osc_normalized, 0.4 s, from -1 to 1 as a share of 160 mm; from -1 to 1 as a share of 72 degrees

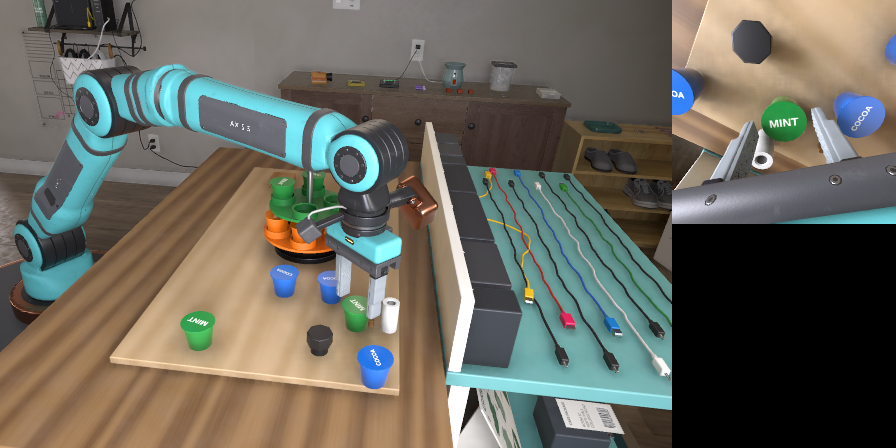R 861 -535 64, 0 0 -100, -64 77 0, 58. Camera 820 -1137 492, 0 89 -45, 100 2 4

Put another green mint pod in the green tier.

[0.002, 0.001, -0.030, 0.001, 0.002, 0.000, 0.02]
